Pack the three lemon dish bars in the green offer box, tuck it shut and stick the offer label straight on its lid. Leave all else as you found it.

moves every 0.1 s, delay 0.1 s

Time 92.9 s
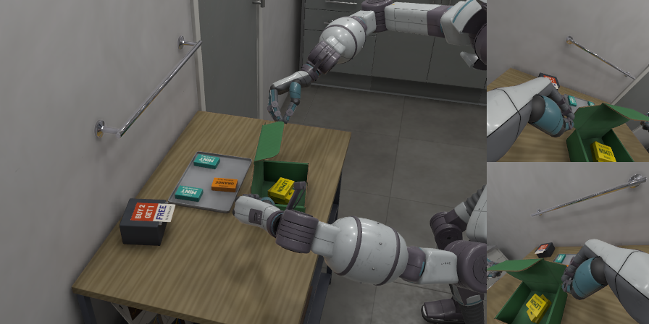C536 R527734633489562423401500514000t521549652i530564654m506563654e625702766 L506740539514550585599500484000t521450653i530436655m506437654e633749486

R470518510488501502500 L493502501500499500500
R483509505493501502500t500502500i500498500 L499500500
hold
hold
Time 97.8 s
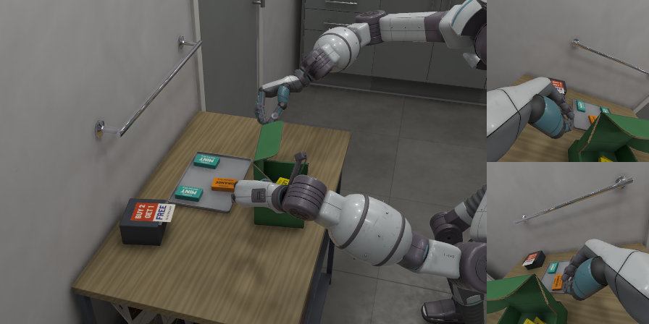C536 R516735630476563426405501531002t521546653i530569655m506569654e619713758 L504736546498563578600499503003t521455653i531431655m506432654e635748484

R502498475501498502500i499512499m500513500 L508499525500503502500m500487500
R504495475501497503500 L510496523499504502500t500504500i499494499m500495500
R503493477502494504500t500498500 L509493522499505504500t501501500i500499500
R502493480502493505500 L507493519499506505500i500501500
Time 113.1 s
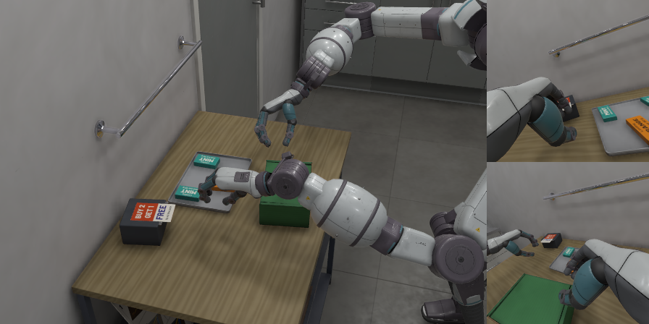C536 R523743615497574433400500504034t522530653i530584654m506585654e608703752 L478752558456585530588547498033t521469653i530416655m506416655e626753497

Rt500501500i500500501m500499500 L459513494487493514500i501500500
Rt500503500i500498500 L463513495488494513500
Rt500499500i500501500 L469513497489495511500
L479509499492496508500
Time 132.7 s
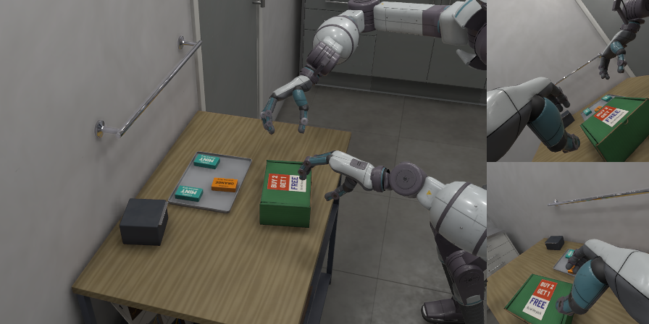C536 R530732616498575433400500503070t521513653i530603654m506603655e610698755 L549735551442576527569564467070t521487653i530397655m505397654e684724452

hold
hold
hold
hold
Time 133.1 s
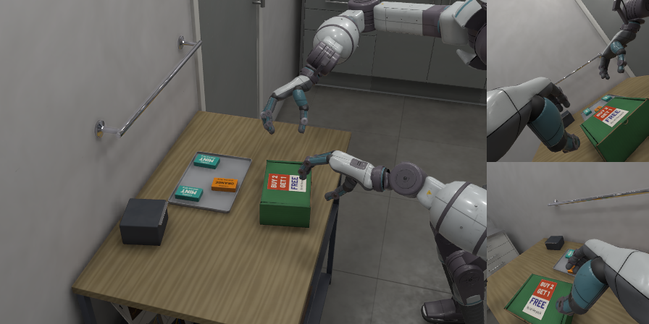C536 R530732616498575433400500503070t521513653i530603654m506603655e610698755 L549735551442576527569564467070t521487653i530397655m505397654e684724452

hold
hold
hold
hold
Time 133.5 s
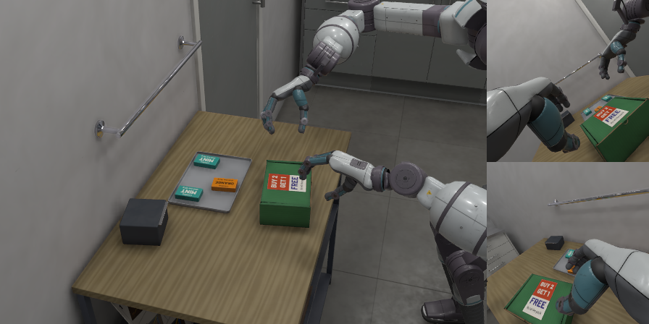C536 R530732616498575433400500503070t521513653i530603654m506603655e610698755 L549735551442576527569564467070t521487653i530397655m505397654e684724452

done
